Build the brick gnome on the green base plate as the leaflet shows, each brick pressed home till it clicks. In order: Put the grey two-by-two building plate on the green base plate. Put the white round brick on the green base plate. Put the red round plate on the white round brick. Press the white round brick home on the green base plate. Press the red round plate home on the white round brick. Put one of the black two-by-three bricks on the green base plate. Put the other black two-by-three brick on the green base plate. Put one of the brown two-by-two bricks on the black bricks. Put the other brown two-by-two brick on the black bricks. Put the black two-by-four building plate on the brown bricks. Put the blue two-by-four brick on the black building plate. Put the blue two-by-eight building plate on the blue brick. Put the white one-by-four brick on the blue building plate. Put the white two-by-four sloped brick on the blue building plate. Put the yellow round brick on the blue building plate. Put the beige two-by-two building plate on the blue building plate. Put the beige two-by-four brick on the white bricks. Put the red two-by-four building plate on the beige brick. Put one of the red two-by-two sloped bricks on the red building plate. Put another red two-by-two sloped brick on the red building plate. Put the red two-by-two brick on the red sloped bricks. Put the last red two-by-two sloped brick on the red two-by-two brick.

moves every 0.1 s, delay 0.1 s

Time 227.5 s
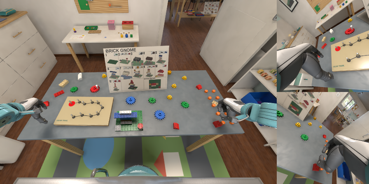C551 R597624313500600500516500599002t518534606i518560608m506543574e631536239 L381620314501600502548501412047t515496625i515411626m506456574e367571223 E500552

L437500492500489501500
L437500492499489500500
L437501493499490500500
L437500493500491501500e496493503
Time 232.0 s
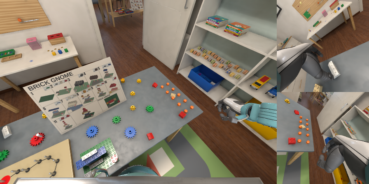C551 R597624313500600500516500599002t518534606i518560608m506543574e631536239 L311640307500600500574500433050t515498625i515409625m506456574e367571233 E500552

L500511501
L500504500
hold
hold
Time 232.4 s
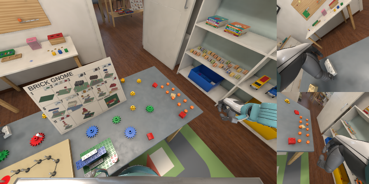C551 R597624313500600500516500599002t518534606i518560608m506543574e631537239 L311646308500600500574500432050t515498625i515409625m506456574e368574235 E500552

hold
hold
L500499500
L500499499
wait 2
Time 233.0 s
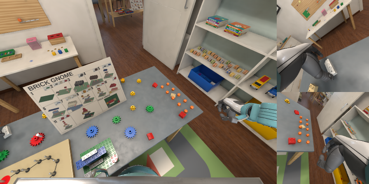C551 R597624313500600500516500599002t518534606i518560608m506543574e631537239 L311646307500600500574500433050t515498625i515409625m506456574e368574234 E500552

hold
L500509500500501500500
L500518500
L500522500500501500500
L500519500
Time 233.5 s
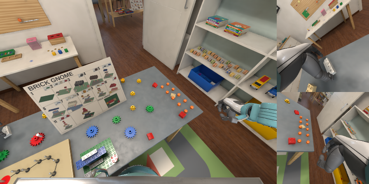C551 R597624313500600500516500599002t518534606i518560608m506543574e631537239 L311649307500600500573500432050t515498625i515409625m506456574e369576236 E500552

L501511500
hold
L500501500
Lt500499500i500503500
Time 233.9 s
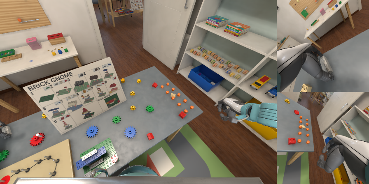C551 R597624313500600500516500599002t518534606i518560608m506543574e631537239 L312654307500600500573500431050t515498625i515409625m506456574e371579239 E500552

L500500500t500493500i500509500
Lt500490500i500512500
Lt500490500i500512500
Lt500501500i500501500
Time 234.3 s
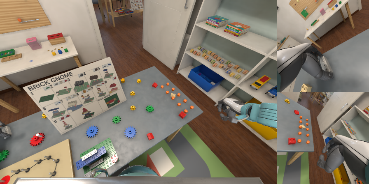C551 R597624313500600500516500599002t518534606i518560608m506543574e631537239 L312655307500600500573500431041t515493625i515416625m506456574e371579239 E500552

Lt501494500i501507500m500500499
Lt500487499i501513499m500500497
Lt501481499i502518498
Lm500500497
Lt501481498i502520497m500500497
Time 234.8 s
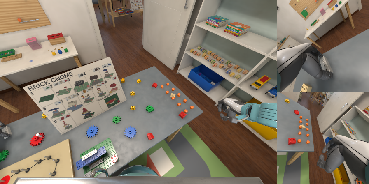C551 R597624313500600500516500599002t518534606i518560608m506543574e631537239 L312655307500600500573500431039t515491625i516418626m506456571e371579239 E500552

Lm500500497
Lt501481498m500500497
Li501519497m500500497
L500498500
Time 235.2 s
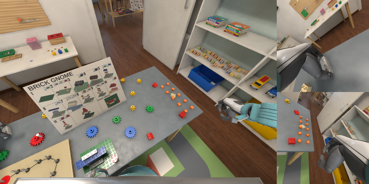C551 R597624313500600500516500599002t518534606i518560608m506543574e631537239 L312655307500600500573500431039t515491625i516419625m506456568e371579239 E500552

L500490500m500500497
L501480498
L508471489500497500500e493488470
L517468478500492499500m500499498e497489456
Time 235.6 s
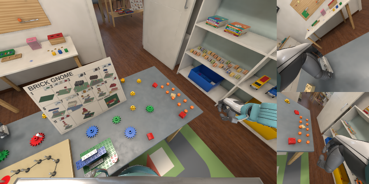C551 R597624313500600500516500599002t518534606i518560608m506543574e631537239 L312649306500600500573500432039t515491625i515419625m506456564e370576236 E500552

L525471467500486499500e505496449
L531478459500480500500e514505448
L534483453500474500500
L535484451500471500500
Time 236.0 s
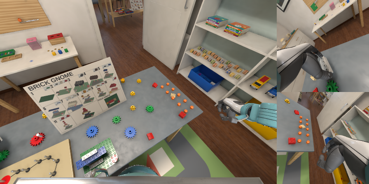C551 R597624313500600500516500599002t518534606i518560608m506543574e631537239 L323638292500600500587500450039t515491625i515419625m506455563e371575216 E500552

L535485451499469500500
L536487451499468499500
L536488452499467499500e526513476
L537488452499468499500e522507478
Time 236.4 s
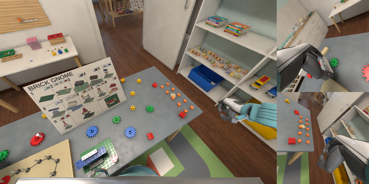C551 R597624313500600500516500599002t518534606i518560608m506543574e631536240 L337631271499600501600501493039t515491625i515419625m506455563e383582200 E500552

L536487452499469499500e522504478
L536487452499471499500e526506479
L535488454499475499500e528505480
L532490458499480499500e528503480
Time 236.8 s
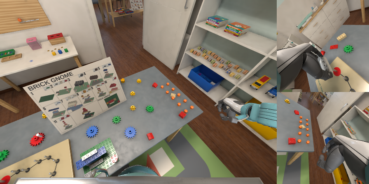C551 R597624313500600500516500599002t518534606i518560608m506543574e631536240 L352625251499600501594501535039t515491625i515419625m506455563e393584190 E500552

L525492467499486499500
L518495477499491499500
L510498488
L504500496
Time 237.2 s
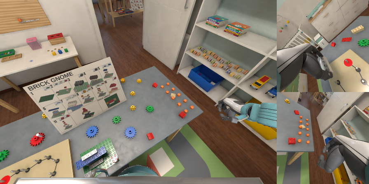C551 R597624313500600500516500599002t518534606i518560608m506543574e631536240 L361622238499600500586501551039t515491625i515419625m506455563e403585182 E500552

hold
L500501500500499499500
hold
hold
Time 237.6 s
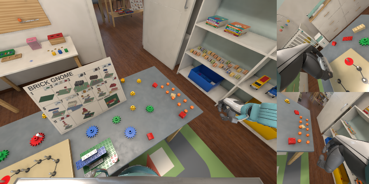C551 R597624313500600500516500599002t518534606i518560608m506543574e631536240 L362622238500600500585500552039t515491625i515419625m506455563e404585182 E500552

B501495500
B505487500
B509477500
B512467501
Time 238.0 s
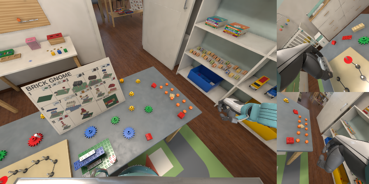C551 R597624313500600501516499599002t518534606i518560608m506543574e630536240 L362622238500600500585500552039t515491625i515419625m506455563e404585182 E500552

B515458501
B518451500
B520446500
B522442500
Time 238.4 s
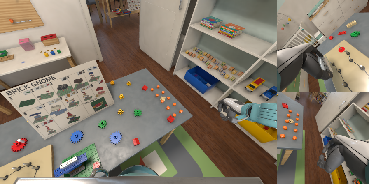C551 R597624313500600500516500599002t518534606i518560608m506543574e628536239 L362622238500600500585500552039t515491625i515419625m506455563e402585181 E500552

B523439501
B523438501
B523439500
B522441500
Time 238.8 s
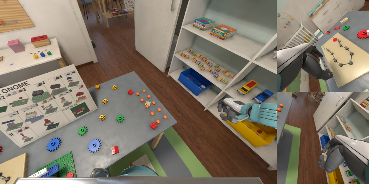C551 R597624313500600500516500599002t518534606i518560608m506543574e627536239 L362622238500600500585500552039t515491625i515419625m506455563e401585180 E500552

L500500500 B520445501
B518450501
B516457500
B513466500
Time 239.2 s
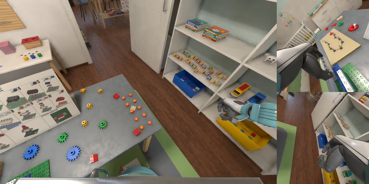C551 R597624313500600500516500599002t518534606i518560608m506543574e628536239 L362621238500600500585500552039t515491625i515419625m506455563e402585181 E500552

B510475500
B506484500
hold
hold
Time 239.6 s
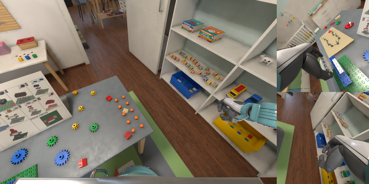C551 R597624313500600500516500599002t518534606i518560608m506543574e630536240 L362621238500600500585500552039t515491625i515419625m506455563e404585181 E500552

hold
hold
hold
hold
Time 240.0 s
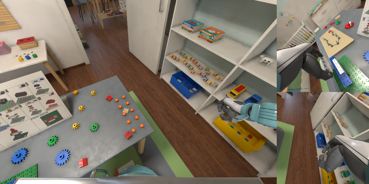C551 R597624313500600500516500599002t518534606i518560608m506543574e631536240 L362622238500600500585500552039t515491625i515419625m506455563e404585182 E500552

hold
L502511501
L503522502500501500500t502480498
L503526502
